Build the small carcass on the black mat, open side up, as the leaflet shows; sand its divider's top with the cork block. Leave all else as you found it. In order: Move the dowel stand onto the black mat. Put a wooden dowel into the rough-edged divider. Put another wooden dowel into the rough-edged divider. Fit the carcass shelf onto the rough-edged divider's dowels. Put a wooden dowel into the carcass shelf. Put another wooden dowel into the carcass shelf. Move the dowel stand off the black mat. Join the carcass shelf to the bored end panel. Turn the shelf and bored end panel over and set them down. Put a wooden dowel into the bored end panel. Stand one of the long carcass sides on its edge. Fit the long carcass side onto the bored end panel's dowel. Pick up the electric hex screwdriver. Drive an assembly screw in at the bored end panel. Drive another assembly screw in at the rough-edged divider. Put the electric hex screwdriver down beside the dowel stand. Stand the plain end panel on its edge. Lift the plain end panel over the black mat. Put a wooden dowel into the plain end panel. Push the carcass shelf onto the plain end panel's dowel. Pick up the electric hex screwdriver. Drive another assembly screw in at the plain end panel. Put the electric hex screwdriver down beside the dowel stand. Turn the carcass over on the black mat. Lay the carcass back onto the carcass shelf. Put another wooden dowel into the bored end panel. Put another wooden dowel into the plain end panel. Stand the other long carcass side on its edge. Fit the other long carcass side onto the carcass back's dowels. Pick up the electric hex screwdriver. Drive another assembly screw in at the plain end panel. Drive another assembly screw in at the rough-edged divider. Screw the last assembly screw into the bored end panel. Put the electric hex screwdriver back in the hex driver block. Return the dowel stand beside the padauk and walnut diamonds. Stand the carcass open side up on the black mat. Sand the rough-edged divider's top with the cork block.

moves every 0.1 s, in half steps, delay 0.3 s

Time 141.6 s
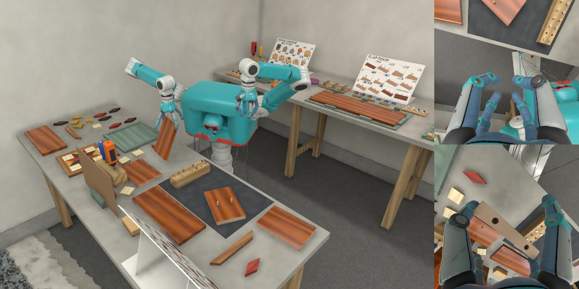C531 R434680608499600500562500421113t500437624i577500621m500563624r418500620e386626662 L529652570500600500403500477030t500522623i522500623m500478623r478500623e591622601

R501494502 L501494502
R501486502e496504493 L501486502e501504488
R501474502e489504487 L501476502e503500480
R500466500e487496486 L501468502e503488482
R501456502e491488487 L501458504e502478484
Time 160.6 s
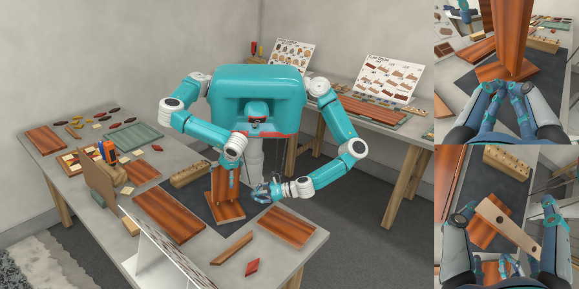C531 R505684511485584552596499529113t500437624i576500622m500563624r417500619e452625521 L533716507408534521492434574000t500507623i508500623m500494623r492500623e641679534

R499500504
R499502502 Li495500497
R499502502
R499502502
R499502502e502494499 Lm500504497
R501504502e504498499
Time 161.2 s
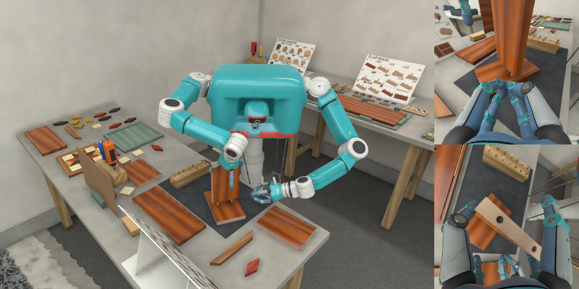C531 R504685511485584552596499529113t500437624i576500622m500563624r417500619e452626521 L533716507408534521492434574000t500506623i508500623m500494623r492500623e641679534

R501506502
R499510502
R499514502
R499518504 Lt500498500i500500501m500499501r502500500
R499522504t500542497m500440488 Li500500501
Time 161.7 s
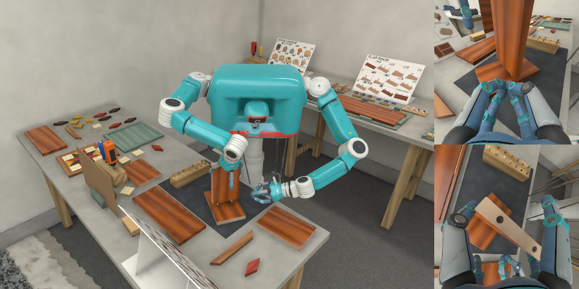C531 R504685511485584552596499530113t500437624i576500622m500563624r417500619e452625521 L533716507408534521492434574000t500506623i508500623m500493622r492500623e641679535

Lt500498500i499500500
Rt500541498m500441489 Lt500500499i500500498m500498499r501500498
R500510506 Lt500498497i496500496m500502497r505500496
hold
Lm500502498
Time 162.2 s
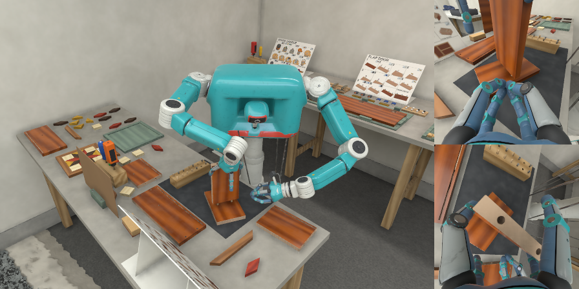C531 R504687511485584552596499530113t500436624i576500622m500563624r417500619e453627521 L533716507408534521492434574001t500507624i509500624m500492623r491500624e641679535

hold
hold
hold
hold
hold
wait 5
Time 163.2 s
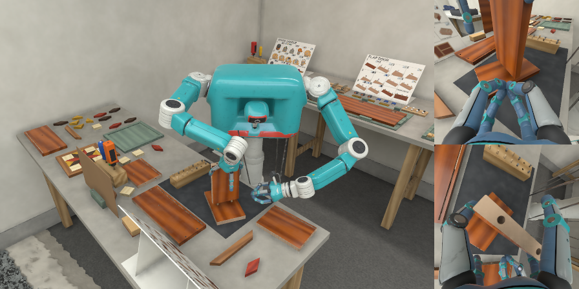C531 R504687511485584552596499530113t500436624i576500622m500563624r417500619e453627521 L533716507408534521492434574001t500507622i509500622m500492621r492500622e641679535

hold
hold
hold
hold
hold
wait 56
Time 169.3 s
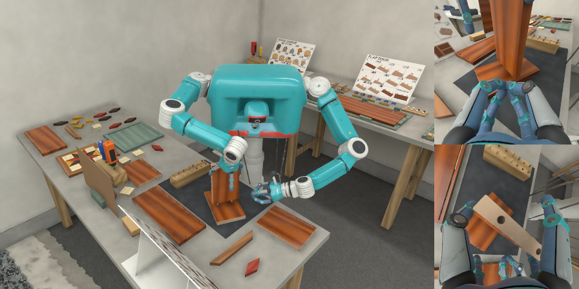C531 R504687511485584552596499530113t500436624i576500622m500563624r417500619e453627521 L533716507408534521492434574001t500507622i509500622m500492621r492500622e641679534

hold
hold
hold
hold
hold
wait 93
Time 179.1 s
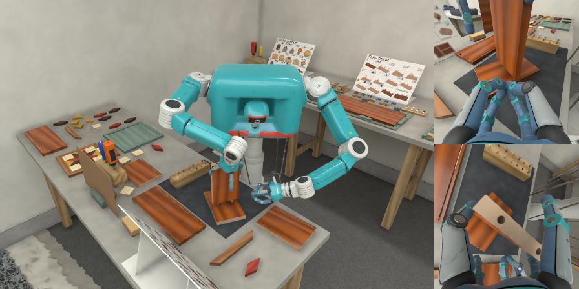C531 R504687511485584552596499530113t500436624i576500622m500563624r417500619e453627521 L533716507408534521492434574001t500507622i509500622m500492621r492500622e641679534

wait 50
R499506504
R499500504
R499496504
R501494502
R501494502
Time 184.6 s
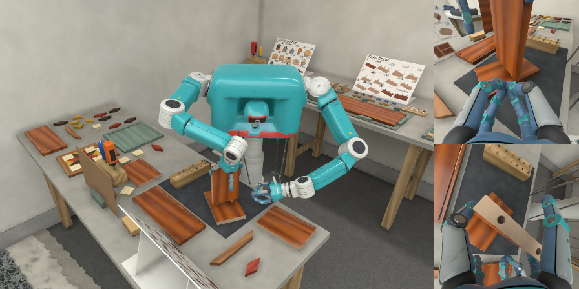C531 R504687511485584552596499530113t500436624i576500622m500563624r417500619e453626521 L533716507408534521492434574001t500507622i509500622m500492621r492500622e641679534

R499492504
hold
hold
R501496502
hold
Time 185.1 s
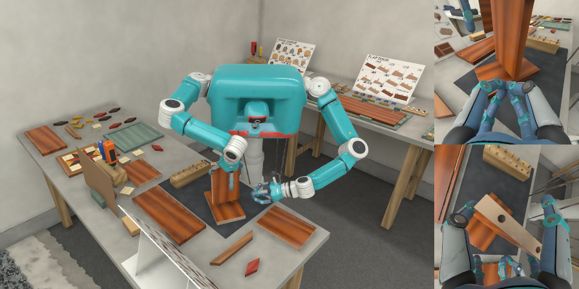C531 R504686512485584552596499529113t500436624i576500622m500563624r417500619e452626521 L533716507408534521492434574001t500507622i509500622m500492621r492500622e641679534

hold
hold
hold
Rt500541497m500440488
hold
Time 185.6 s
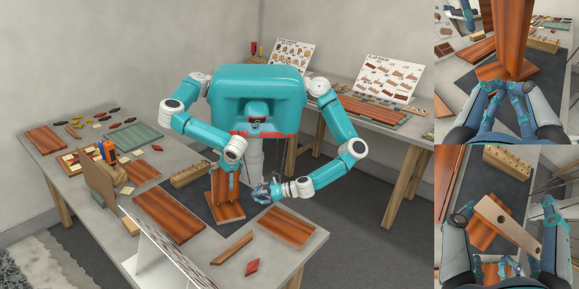C531 R504686512485584552596499529113t500436624i576500622m500563624r417500619e452626521 L533716507408534521492434574001t500507622i509500622m500492621r492500622e641679534

hold
hold
hold
hold
hold
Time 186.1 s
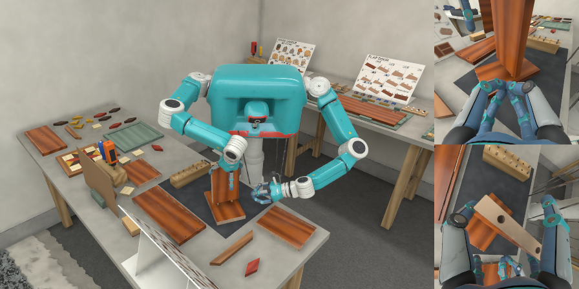C531 R504686512485584552596499530113t500436624i576500622m500563624r417500619e452626521 L533716507408534521492434574001t500507622i509500622m500492621r492500622e641679534

hold
hold
hold
hold
hold
hold
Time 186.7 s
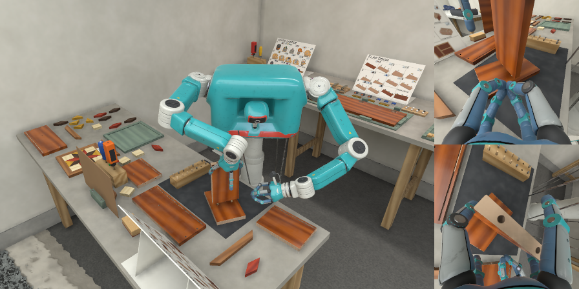C531 R504686512485584552596499530113t500436624i576500622m500563624r417500619e452626521 L533716507408534521492434574001t500507622i509500622m500492621r492500622e641679534

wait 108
R499496504
R498496506
R498496506
hold
R499496504
hold
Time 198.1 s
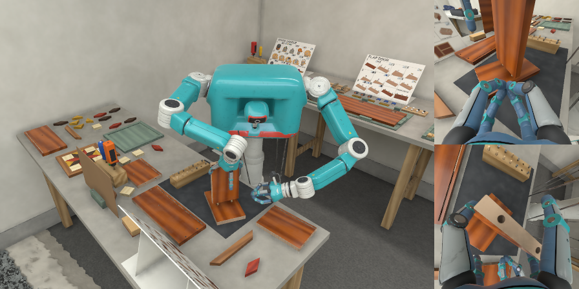C531 R504686512485584552596499530113t500436624i576500622m500563624r417500619e452626521 L533716507408534521492434574001t500507622i509500622m500492621r492500622e641679534

hold
hold
hold
hold
hold
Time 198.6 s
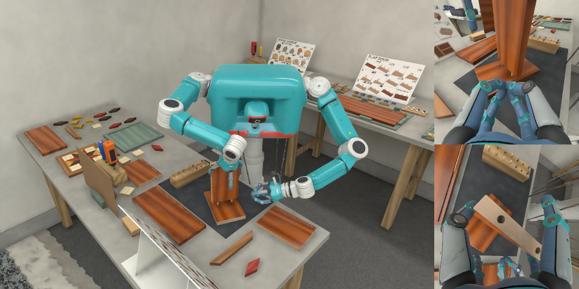C531 R504686512485584552596499530113t500436624i576500622m500563624r417500619e451626521 L533716507408534521492434574001t500507622i509500622m500492621r492500622e641679534

hold
hold
hold
hold
hold
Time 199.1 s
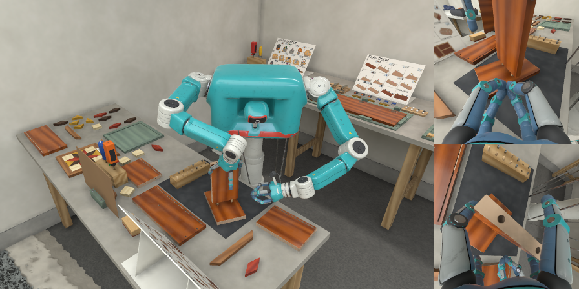C531 R504686512485584552596499529113t500436624i576500622m500563624r417500619e451626521 L533716507408534521492434574001t500507622i509500622m500492621r492500622e641679534

hold
hold
hold
hold
hold
hold
hold
Lr503500498
hold
hold
Lr504500498
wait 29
R502498501
R502500501
R499500502
R499498502
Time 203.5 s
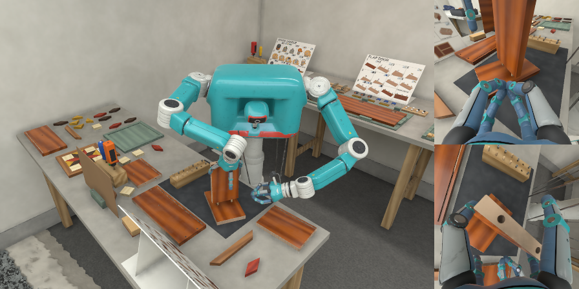C531 R504686512485584552596499529113t500436624i576500622m500563624r417500619e451626521 L533716507408534521492434574001t500507622i509500622m500492621r492500622e641679534

R499498502
R501500502
R501500502
R501500502
R501502502
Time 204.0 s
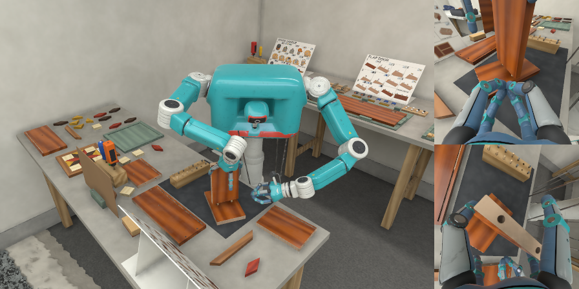C531 R504687512485584552596499529113t500436624i576500622m500563624r417500619e452627521 L533716507408534521492434574001t500507622i509500622m500492621r492500622e641679534

R499504502
R499504504
hold
Rm500441489
hold
hold
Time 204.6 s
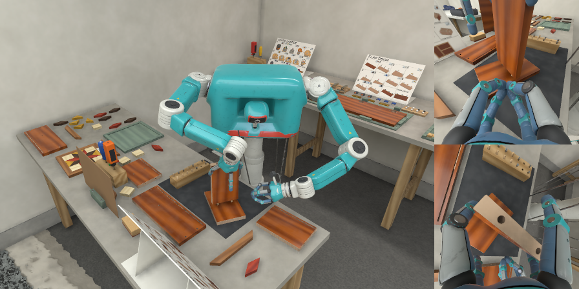C531 R504688512484584552596500529113t500436624i576500622m500563624r417500619e452627521 L533716507408534521492434574001t500507622i509500622m500492621r492500622e641679535

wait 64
R499506502
hold
R501508502
R501510502
R499510502
R499512502
hold
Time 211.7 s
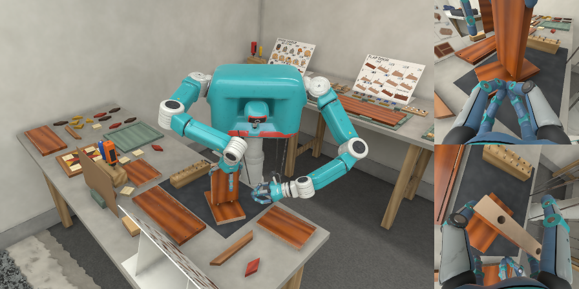C531 R504688512484584552596500529113t500436624i576500622m500563624r417500619e452627521 L533716507408534521492434574001t500507622i509500622m500492621r492500622e641679535

hold
R499510504500500500500
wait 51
R499502502t500537499m500446492
R498496501t500517502m500475502r499500500
Rt500499500m500501500
R498496501t500498500m500501500
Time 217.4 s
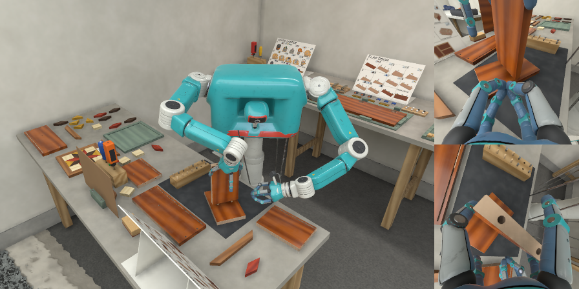C531 R504689512484584552596500529113t500436624i576500622m500563624r417500619e452628521 L533716507408534521492434574001t500507622i509500622m500492621r492500622e641679534

R499482502t500497500m500502501
R499466502t500497500m500502501r501500501
R499450502t500493500i508500496m500505500r495500497e496470501
R499438502t500495500i512500494r492500494e498462501
R499434502i514500491m500504499r494500496e499460502
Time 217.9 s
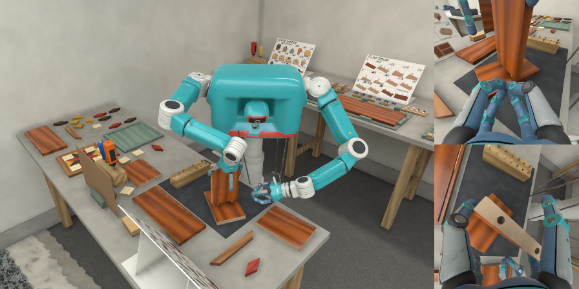C531 R504686512484584552596500529120t500433623i576500622m500567624r416500618e452626521 L533716507408534521492434574001t500507622i509500622m500492621r492500622e641679534

R499444502i513500491r492500493
R501466502r493500494
Ri507500494
R499496502i503500497r496500497
R499498502i503500497
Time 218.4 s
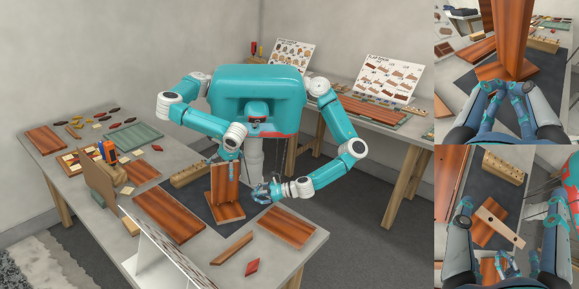C531 R504671512484584552596499529126t500427623i590500614m500572624r409500613e451617522 L533716507408534521492434574001t500507622i509500622m500492621r492500622e641679534

Ri503500497
Ri502500498
hold
Ri499500500r503500502
Ri494500504r510500507
Ri487500508r517500511
Ri485500508r519500511
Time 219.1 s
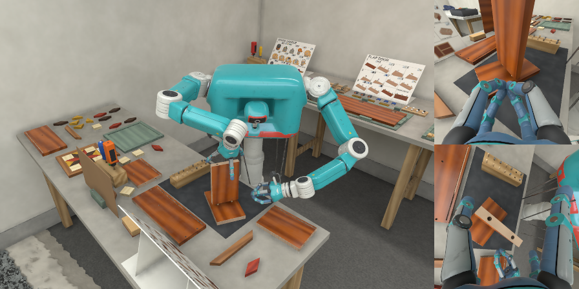C531 R504671512484584552596499529126t500427623i592500613m500572624r404500609e451617522 L533716507408534521492434574001t500507622i509500622m500492621r492500622e641679534

Ri489500505r515500508
Ri495500501
Ri500500499
Ri503500498
Ri504500497
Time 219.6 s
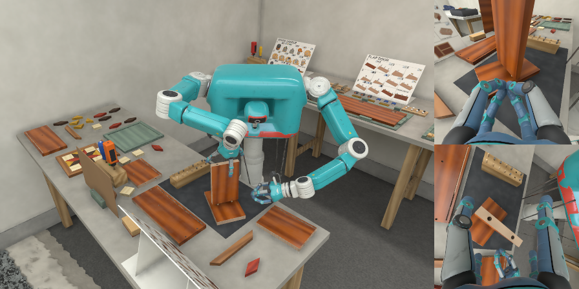C531 R504671512484584552596499529126t500427623i571500625m500572624r425500622e451617522 L533716507408534521492434574001t500507622i509500622m500492621r492500622e641679534

Ri504500497
Ri504500497
Ri504500497
Ri504500497
Ri504500497
Ri504500497
Ri504500497
Ri504500497
Ri504500497
Ri504500497
Ri504500497
Ri504500497
Rt500501500i504500497m500499500r501500501
R496496501491498494500t500505500i500500497m500495500r506500501 L501478498507494498500
R487494501478496482500r505500500 L498450491520484495500
R477490500462496470500t500504500i499500497r504500500 L496418484531472494500
R469488500450496460500t500503499m500497499r503500499 L495394480539464492500e533402453
R467488500448494455500t500503500i498500499m500497500r504500500 L495382478542460490500e528370441
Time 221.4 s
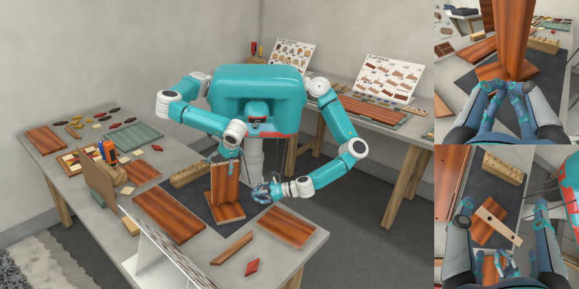C531 R503671512487587548595497531125t500430624i567500626m500569624r431500624e446616524 L534713506408534519489431571001t500507622i509500622m500492621r492500622e643676533

R469490498449492456500t500503500i497500500m500496500r504500500 L495386478542460490500e517352444
R473492499454494461500t500503500i496500500m500496500r504500500 L495390478544462491500
R479492501462496470500t500503500i496500500m500496500r504500500 L495392478542464490500
R484494500471496478500t500503500m500496500r504500500 L494398484539464492500e468320479
R492496500485498488500t500503500i497500500m500496500r504500500 L490412491537466493500
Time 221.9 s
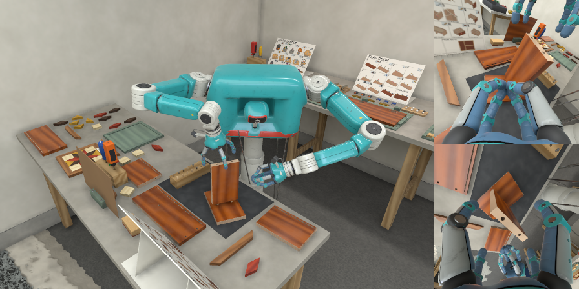C531 R496669510522597505588478542115t500436623i565500624m500564624r436500623e417615541 L532685499408539501463413533001t500507622i509500622m500492621r492500622e648639518

R498498501t500503500i497500500m500496500r504500500 L488430499535470493500
Rt500503500i497500500m500496500r504500500 L487442503536468491500
Rt500503500i497500500m500496500r504500500 L485462509540462490500
Rt500503500i496500500m500496500r504500500 L483480516545458487500
Rt500503500m500496500r505500500 L485490519545456485500
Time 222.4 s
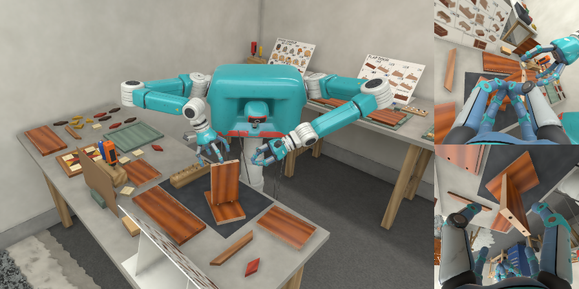C531 R494668509535593489584474548103t500441623i560500624m500558623r442500623e411617549 L530662496413549488453413487001t500507622i509500622m500492621r492500622e636595518

Rt500503500i496500500m500496500r505500500 L484494521545454485500
Rt500503500i496500500m500496500r505500500 L483500525548454483500
Rt500503500m500496500r505500500 L481504526548454483500
Rt500503500i496500500m500495500r505500500 L478508527547454485500
Rt500503500i496500500m500495500r505500500 L480512530547454485500
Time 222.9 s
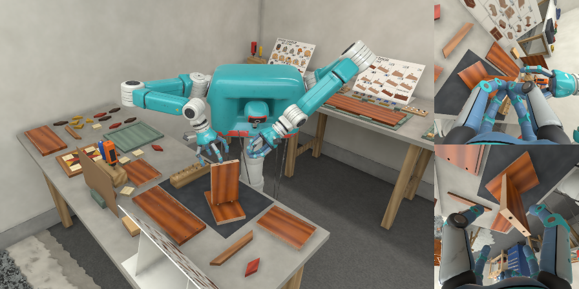C531 R494668509535593489584474548094t500445623i555500624m500552623r449500623e411617549 L526659499428567479459436435001t500507622i509500622m500492621r492500622e612571528

Rt500504500i496500500m500495500r505500500 L479514532547454485500
Rt500504500i496500500m500495500r505500500 L477512531547454485500
Rt500504500i496500500m500495500r505500500 L480512530547454485500
Rt500503500i496500500m500495500r505500500 L480514530547456485500
Rt500503500i495500500m500495500r505500500 L480514530547456485500
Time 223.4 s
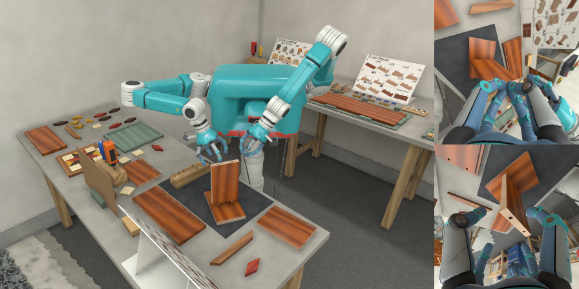C531 R494668509535593489584474548082t500450623i549500624m500546623r455500623e411617549 L521663507448584486490478403001t500507622i509500622m500492621r492500622e592564538

Rt500504500m500495500r505500500 L480512528545456485500
Rt500505500i495500500m500495500r505500500 L483510525538462487500
Rt500505500i495500500m500495500r505500500 L487508519527474491500
Rt500505500i495500500m500495500r505500500 L494504509514486495500
Rt500505500i495500500m500494500r505500500
